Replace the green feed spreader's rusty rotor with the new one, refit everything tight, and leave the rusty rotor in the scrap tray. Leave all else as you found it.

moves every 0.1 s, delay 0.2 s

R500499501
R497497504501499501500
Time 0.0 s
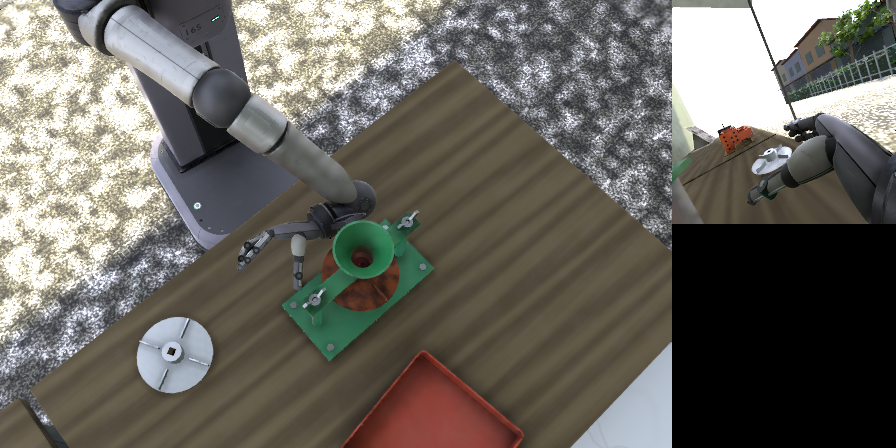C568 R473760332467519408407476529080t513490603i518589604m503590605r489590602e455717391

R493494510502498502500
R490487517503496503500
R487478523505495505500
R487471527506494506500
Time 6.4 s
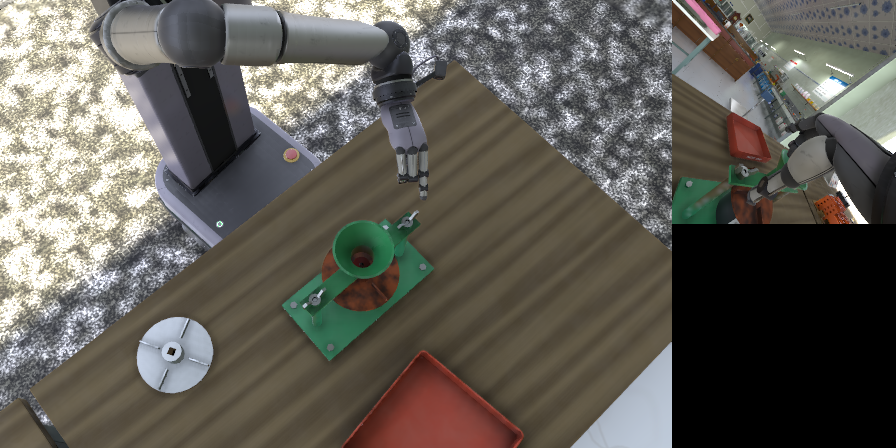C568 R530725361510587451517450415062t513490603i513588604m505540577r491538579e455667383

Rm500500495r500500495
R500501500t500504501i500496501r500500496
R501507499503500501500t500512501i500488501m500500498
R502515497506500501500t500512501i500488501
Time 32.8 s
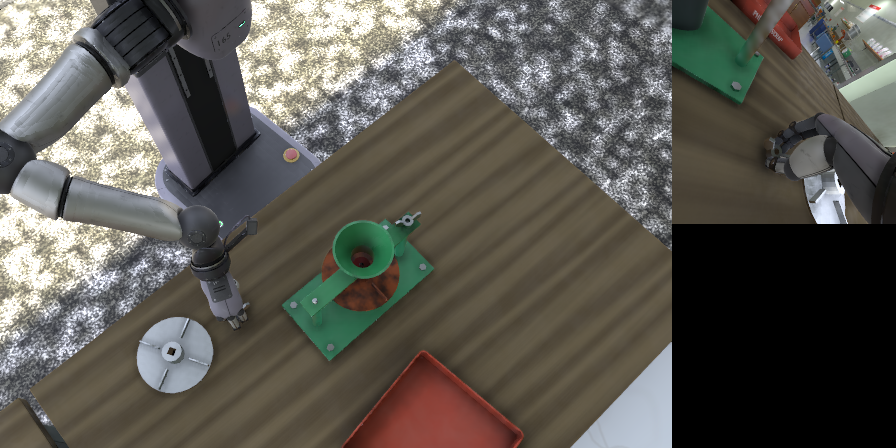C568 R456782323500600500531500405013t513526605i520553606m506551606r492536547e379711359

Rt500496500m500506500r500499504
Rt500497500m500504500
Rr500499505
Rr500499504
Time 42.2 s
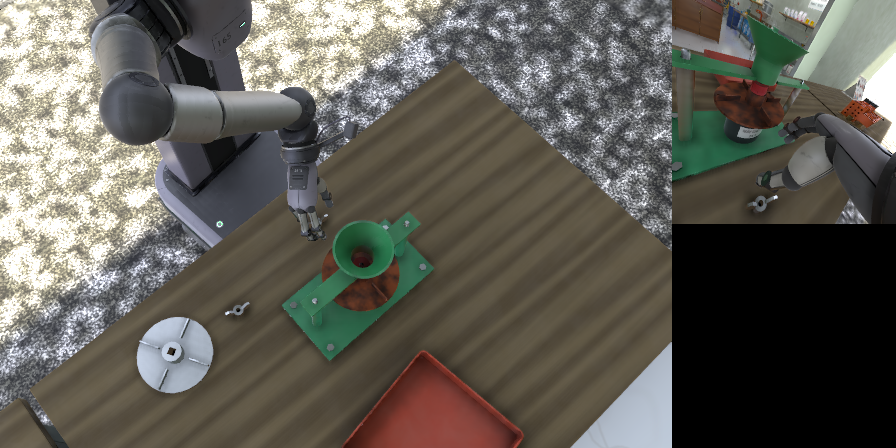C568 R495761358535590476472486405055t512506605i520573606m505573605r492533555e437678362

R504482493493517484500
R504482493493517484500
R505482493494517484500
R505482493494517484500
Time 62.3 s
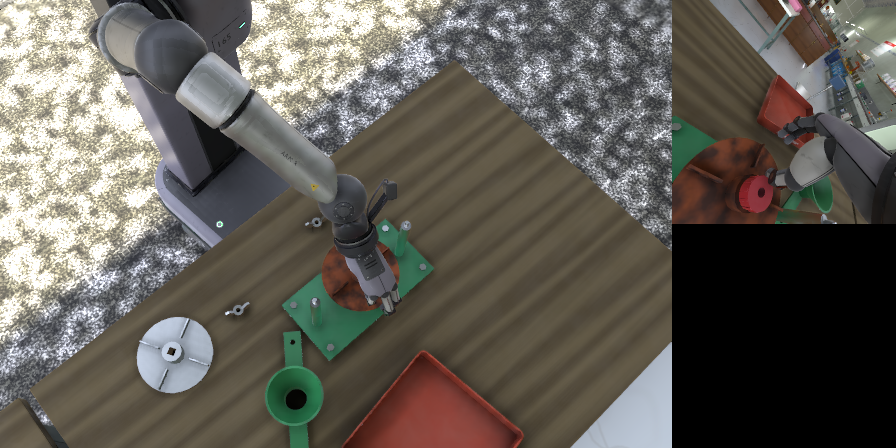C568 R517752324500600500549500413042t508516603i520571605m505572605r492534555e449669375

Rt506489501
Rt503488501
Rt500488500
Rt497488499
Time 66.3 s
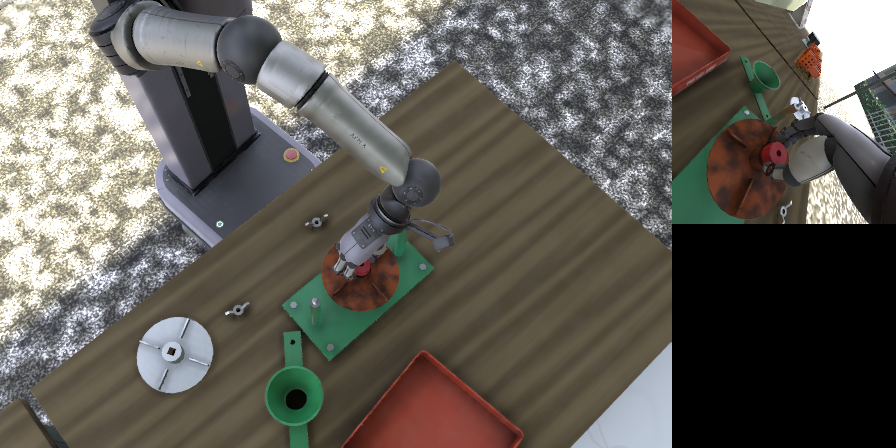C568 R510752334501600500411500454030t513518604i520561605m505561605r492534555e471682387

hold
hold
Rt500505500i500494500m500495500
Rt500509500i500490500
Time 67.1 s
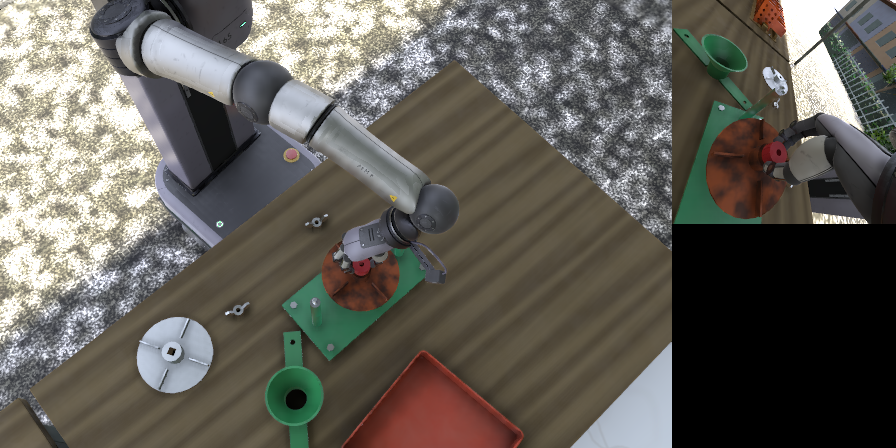C568 R510752334499600500401499490024t512520605i520556606m505557605r492534555e474698381

Rt502519495i499493497m500495497r500500497
Rt502519495i499492497m500494497
R499498501500493500500t502519495i498490497m500494498
R499498501500475499500r500500498
R499498500500457499500t503519494i498489497m500493498r500500498e490448519
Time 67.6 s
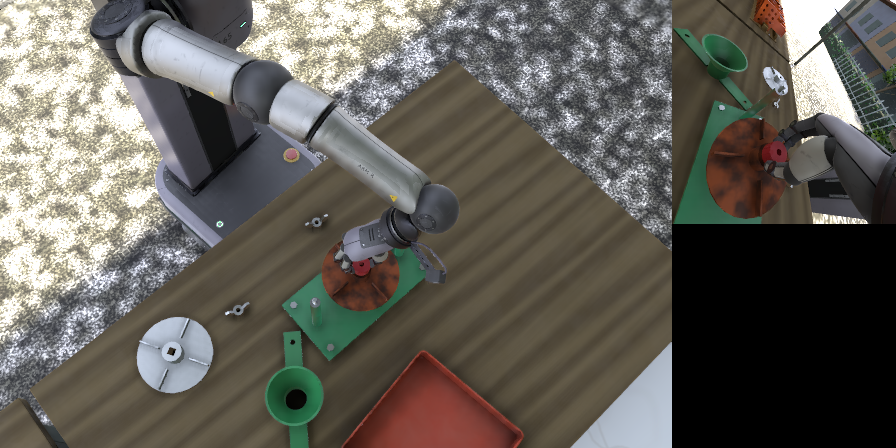C568 R510753334499600500401499489020t512522604i520555605m505554604r492534553e474698381

R499498501500444500500r500500498
R499498501500437500500t503519494r500500498
R499498500500434500500t502520494r500500498e473448518
R499497501500433500500
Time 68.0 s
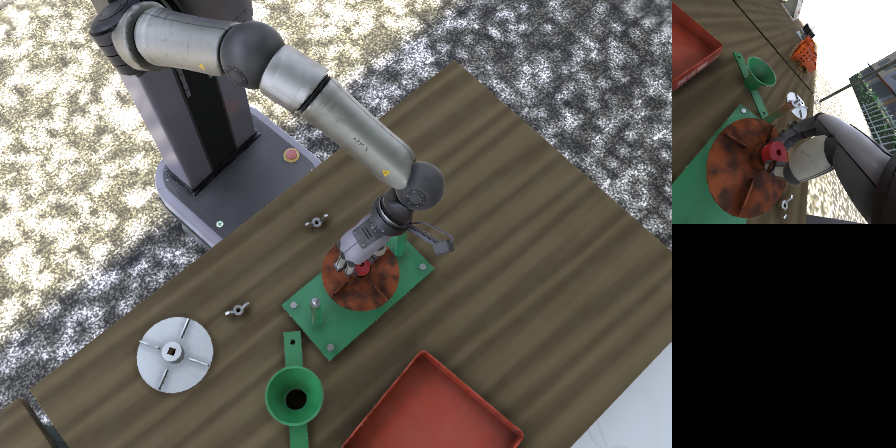C568 R510752334500600500418500443020t513522604i519555605m505554605r492534551e472684387

R500498501500432500500r500501498e464461503
R500498501500432500500
R500497502500432500500
R500497502500433500500e453484471
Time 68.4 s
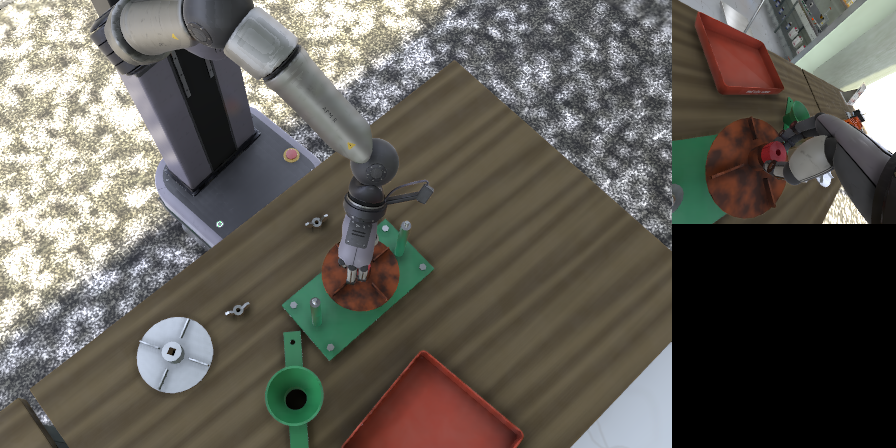C568 R510752334500600500483500401020t513522605i519555605m505554605r492534548e462668392

R500498502500435500500r500501499
R500498503501438499500
R499497502500454499500
Rt501518494i499487496m499491496
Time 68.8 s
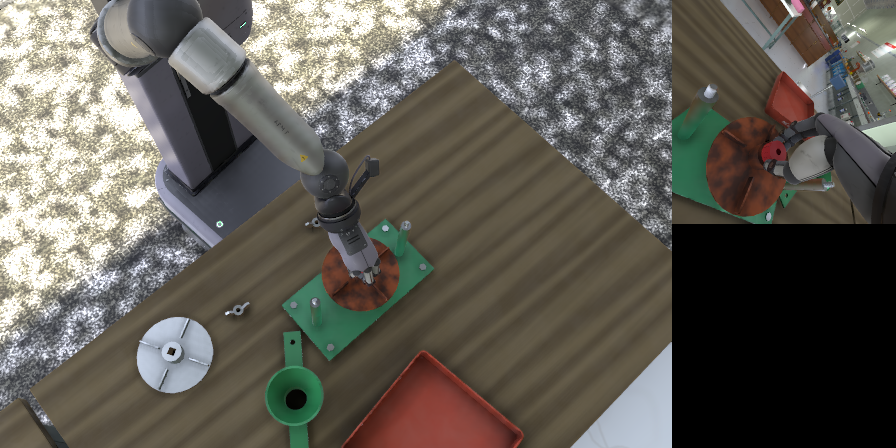C568 R510752334499600500558501418020t513523604i520556606m505555605r492535547e447662384

hold
hold
R500497502501500500500
hold
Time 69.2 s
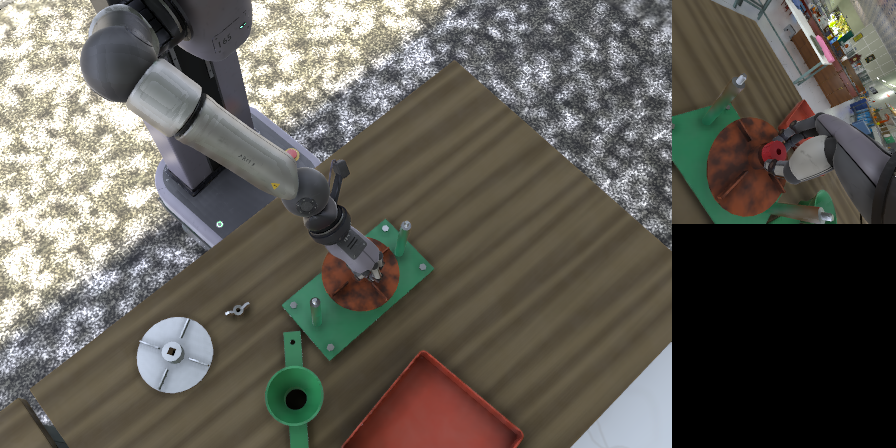C568 R510752334500600499580500441019t512523604i520556606m504555605r492536547e434666371

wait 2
Rt501511497i499492498m500495498
Rt500502500i500499500m500499500
Rt500499500i500501500m500501500
Rt500498500i500502500m500502500
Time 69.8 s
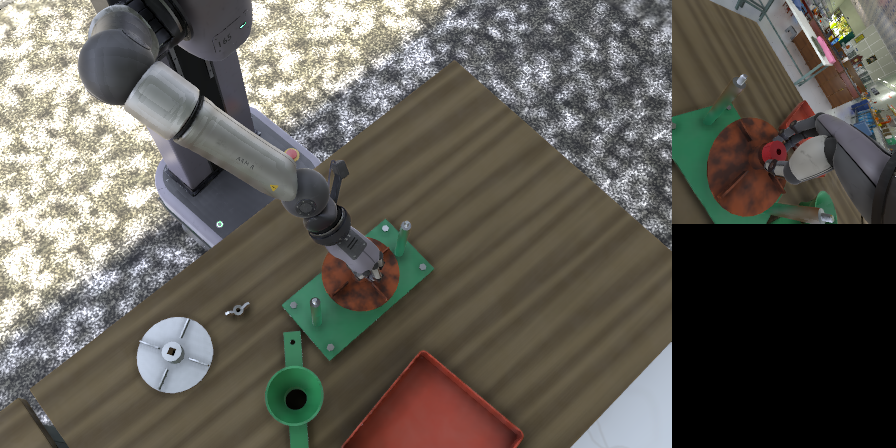C568 R510752334500600500581500441020t512523604i520556606m504555605r492536547e433666370

Rt500497499i500503499m500503499
Rt500497500
Ri500502500m500502500
Rm500501500
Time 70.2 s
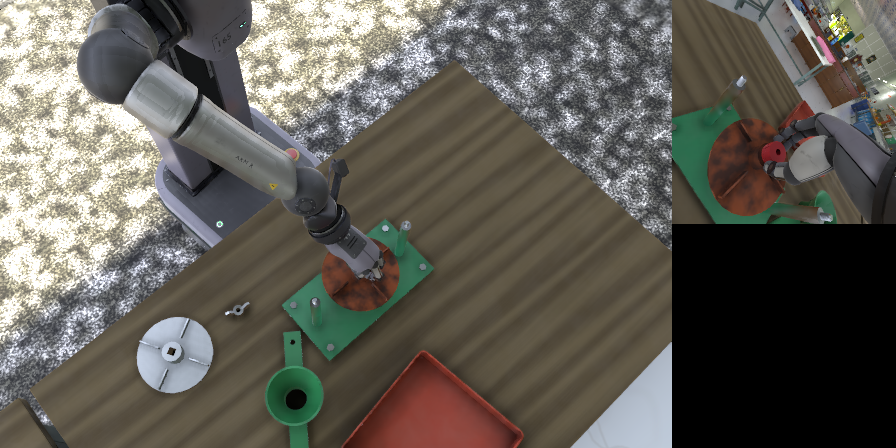C568 R510751334500600500581500441025t512521604i521559606m504558605r492536547e433666370

R500501501500508500500r500499504
R500501501500527500500t501500500m501500500
R500500501500545500500r500500505e554481552
R501498501499558500500i499499499r500499505
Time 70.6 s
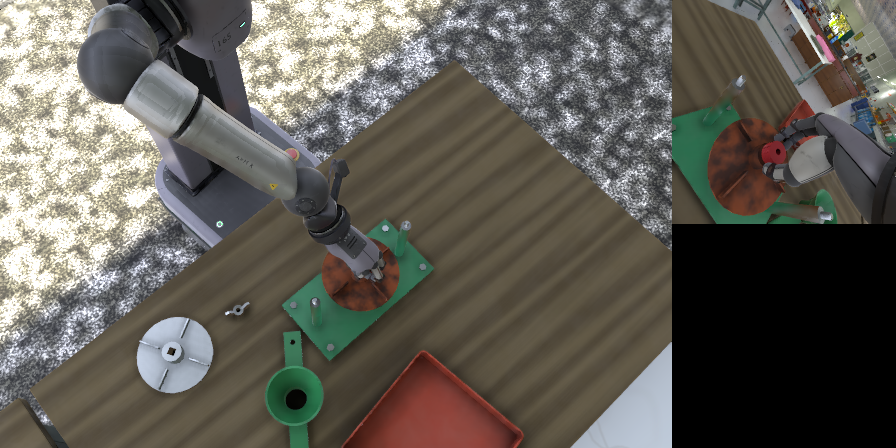C568 R510752334500600500579500439029t512518605i521561606m504560605r492535548e433666370

R501498500499565500500
R500499500499567500500r500499503e547515529
R500501500499568500500
R501501501499567500500
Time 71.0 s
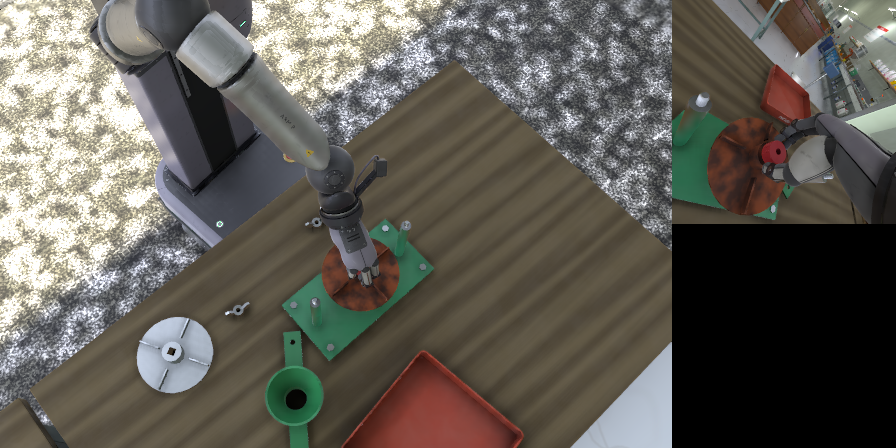C568 R510752334500600500531501405029t513518605i520560605m505560605r492534554e452662387

R501501502499562500500e532535498
R501500503500542500500t501501500
R499500503500522500500t500501500
hold
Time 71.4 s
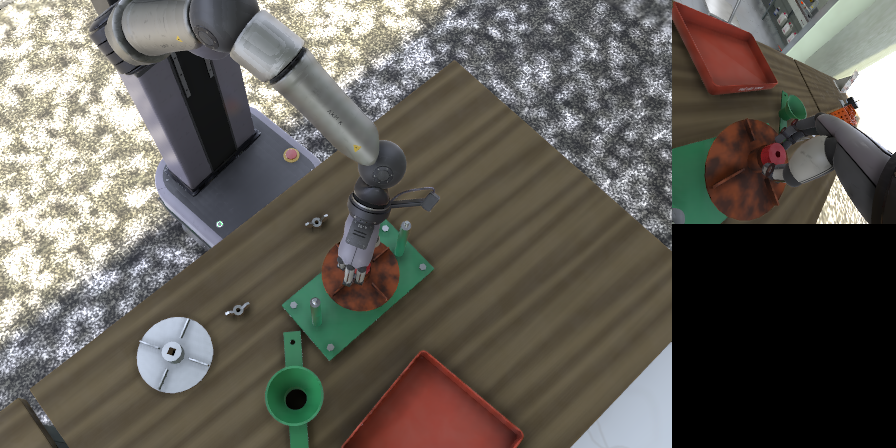C568 R511752333500600500454500411029t512518605i520560605m505560605r492534555e465671391

Rt500505500i500497500m500495500
Rt500505500
R500499500t500505500i500497500m500495500
R500499500t500500499i500497501m500499500
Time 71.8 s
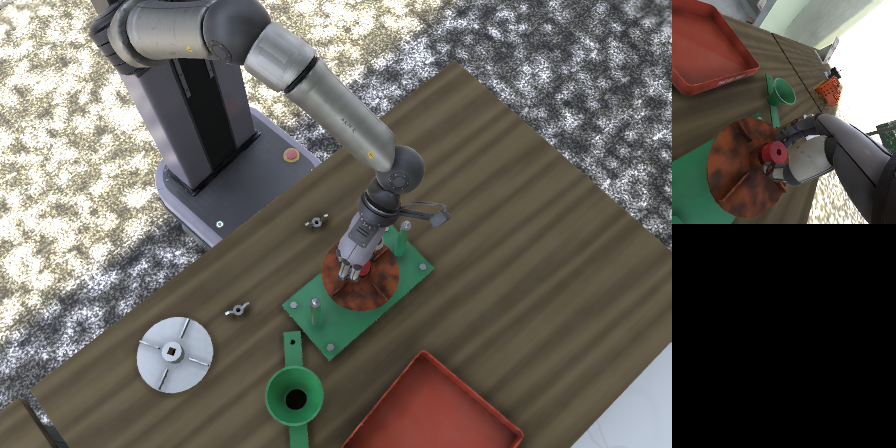C568 R510752334500600500438500422027t513519605i520559605m505559605r492534555e468675390

Rt500501500i500501501
Rt501510497i500498499m500496498r500500499
Rt502518495i499494497m500493497r500500497
Rt503522493i499491497m500491496
R500498500500495500500i499492498m499491497
R500498500500476500500r500500498
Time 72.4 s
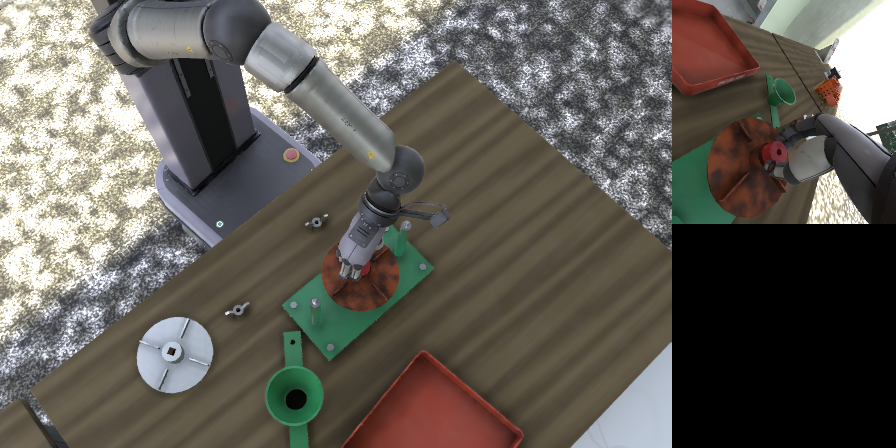C568 R511752334500600500438500422021t512522604i520556605m505555605r492534554e468675390

R500498499500455500500r500500498
R499498500500439500500r500500498e468467501
R500497500500433500500
R500497500500432500500t502520493r500500498
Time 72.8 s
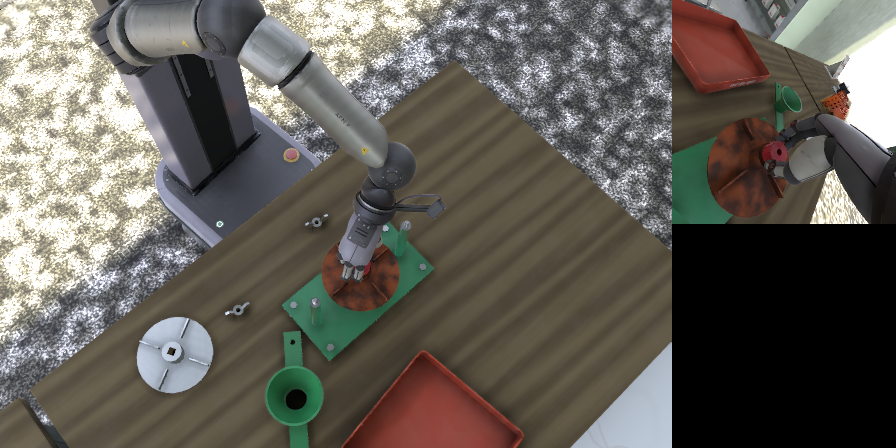C568 R511752334500600500457500410020t512522604i519556605m504554605r492534551e465671391

R500497501500432500500e452485470
R500497501500434500500
R501497502500437499500t499520494r500501498
R501497501500455499500
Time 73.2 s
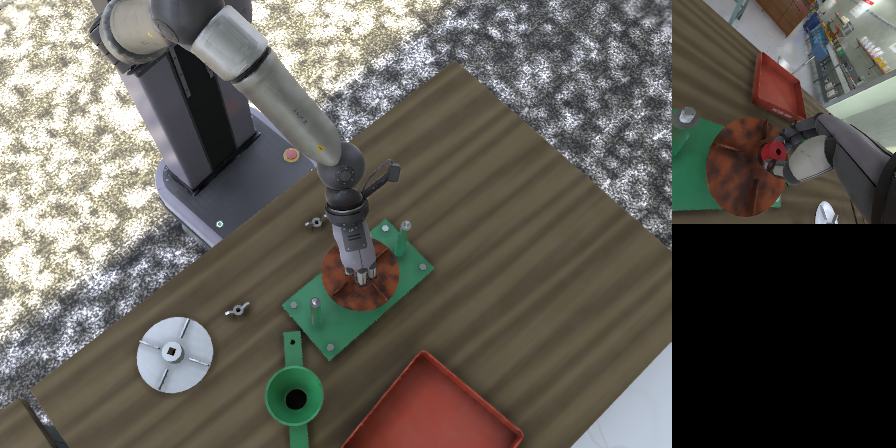C568 R510752334499600500533501406019t514523604i519556605m504554605r492534549e452662387

Rt499517495i499493498m501493497
R501497501499491499500t499516495r500501499
Rt499518494i499492498
Rt500520494m500492497r500501500
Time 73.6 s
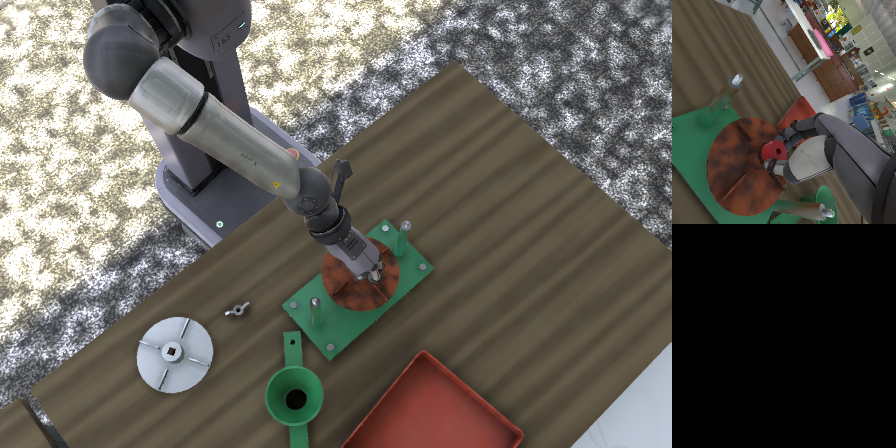C568 R510752334500600500579501438020t513523604i520556605m505554605r492535547e434666370

R500497501500500500500
hold
hold
hold
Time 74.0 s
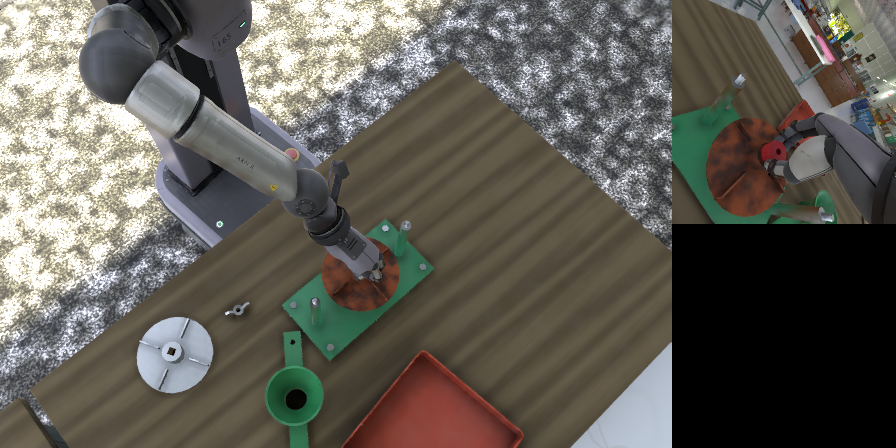C568 R510752334500600500580500440020t513523605i519556605m505555605r492536547e433667370

Rt500511497i500495499m500495498
Rt500501500i500499500m500499500
Rt500499500i500501500m500501500
Rt500498500i500503500m500503500
Rt500497500i500504500m500504500
R500499502i500503500
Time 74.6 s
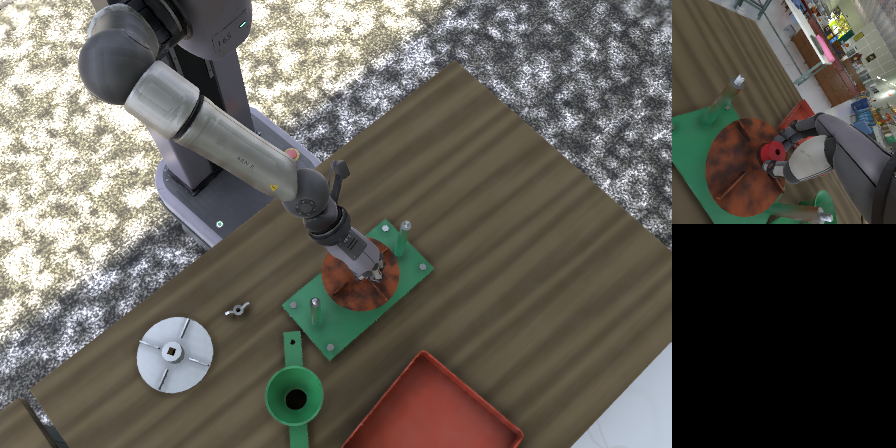C568 R510752334500600500580500440023t513521605i520557605m505556606r492536547e433667370

Ri499500500m500502500
Ri500499500r500499504
R500500502500509500500r500498505
R500500502500526500500r500498506e535484534
R500500502500543500500t500501500r500499504
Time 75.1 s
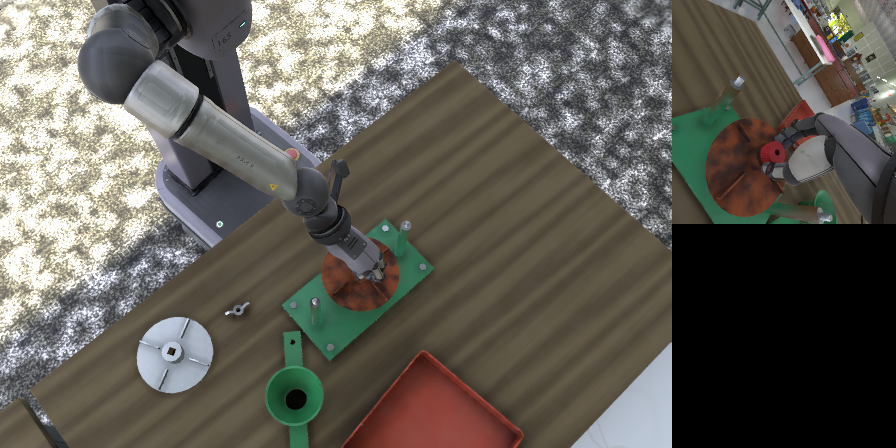C568 R510751334500600500580500440029t513518605i519560605m506560606r492536548e433666370

R501499502499553500500r500500503
R500499500499557500500
R500499500499558500500e541510528
R500500500499557500500
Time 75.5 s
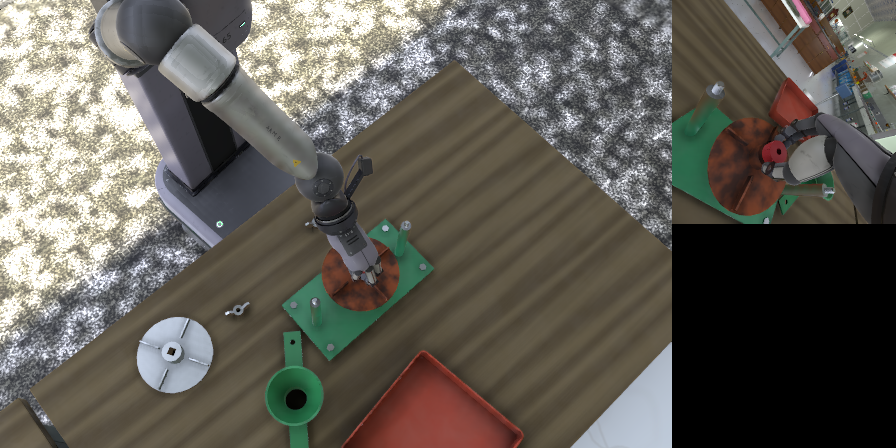C568 R510752334500600501550501413028t513519605i520560605m506560606r492534554e447662383

R500500501500557500500
R500500502500557500500t500500499
R501500502500557500500e529534496
R501501502500548500500
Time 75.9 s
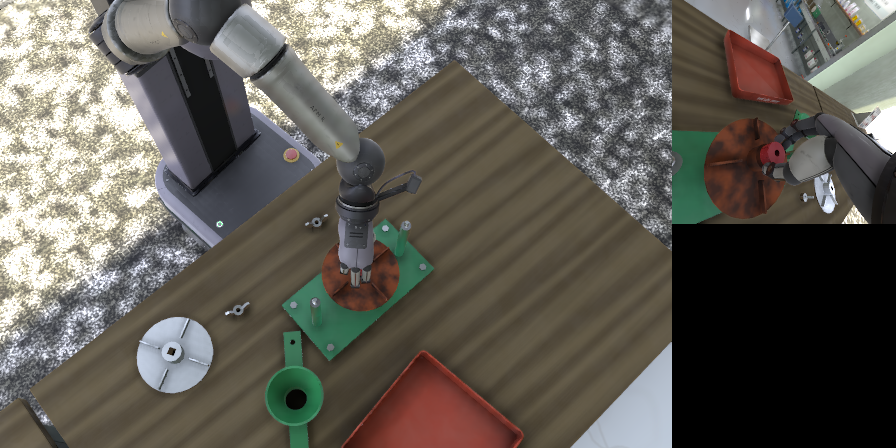C568 R510752333500600500484500401029t512518605i520560605m506560606r492534555e460666391

R500500502500530500500
R499500502500514500500
R498499502
Rt500504500i500495500m500494500
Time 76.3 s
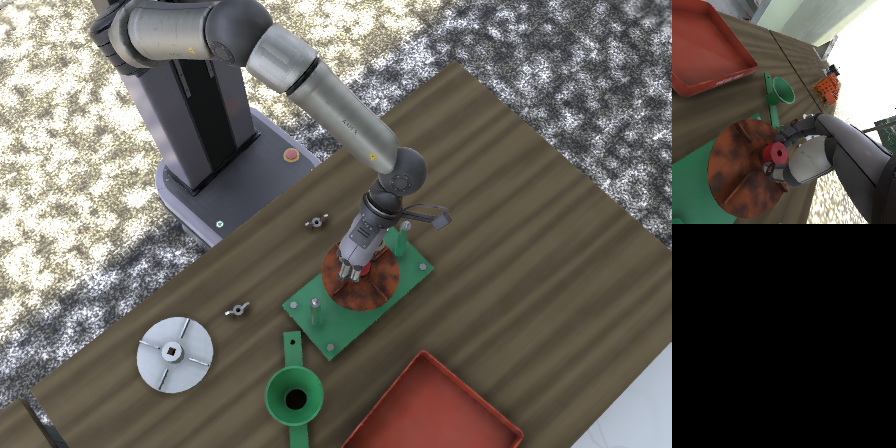C568 R511752334500600500433500426028t512519604i520560605m506560606r492534555e468676390

hold
Rt500501501i500495500m500494500
Rt500503500i500499500m500499499
Rt501512497i499496498m499496497r500500499
